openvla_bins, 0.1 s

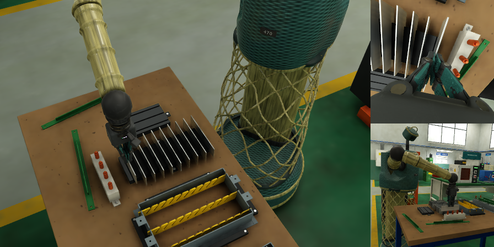R -196 100 1326, -1 66 75, -90 33 -29, 2. Base. Camera 1166, 0 -65 -76

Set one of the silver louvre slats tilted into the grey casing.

137 132 115 124 123 133 0 128 128 128
